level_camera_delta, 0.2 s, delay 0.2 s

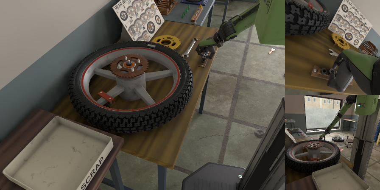R 294 753 1043, 4 100 4, -75 0 66, 7, tips 17 32 106, 18 62 107, 6 45 63, -10 43 56. Base. Camera 777, -4 70 71, 100 6 0

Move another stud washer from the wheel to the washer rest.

R500505501501500499499t500500499i500500499m500500500r500500500 B500500500
